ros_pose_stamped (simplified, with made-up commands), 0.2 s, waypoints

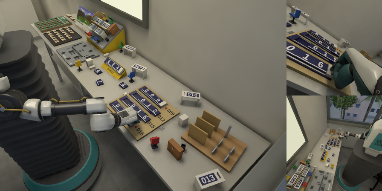R 489 -351 38, 32 18 -93, 90 25 36, 0, tips 21 43 80, 18 45 123, 6 43 74, -10 40 66, -22 39 59. Base. Camera 328 -931 754, 26 69 -68, 93 -37 -1
pose: {position: {x: 0.4889, y: -0.3509, z: 0.0379}, orientation: {x: 0.588, y: 0.787, z: 0.172, w: 0.076}}
gripper: {position: 0.0000}
thumb: {thumb_x: 0.0212, thumb_y: 0.0433, thumb_z: 0.0805}
index: {index_x: 0.0178, index_y: 0.0446, index_z: 0.1233}
middle: {middle_x: 0.0059, middle_y: 0.0431, middle_z: 0.0740}
ring: {ring_x: -0.0099, ring_y: 0.0401, ring_z: 0.0663}
little: {little_x: -0.0223, little_y: 0.0391, little_z: 0.0594}
base: {forward: 0.0000, left: 0.0000, turn_left: 0.000}

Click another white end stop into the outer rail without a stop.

pose: {position: {x: 0.4839, y: -0.3513, z: 0.0178}, orientation: {x: 0.591, y: 0.788, z: 0.160, w: 0.063}}
thumb: {thumb_x: 0.0213, thumb_y: 0.0440, thumb_z: 0.0805}
index: {index_x: 0.0168, index_y: 0.0488, index_z: 0.1245}
middle: {middle_x: 0.0059, middle_y: 0.0438, middle_z: 0.0745}
ring: {ring_x: -0.0095, ring_y: 0.0400, ring_z: 0.0662}
little: {little_x: -0.0222, little_y: 0.0391, little_z: 0.0593}
base: {forward: 0.0002, left: -0.0001, turn_left: 0.000}
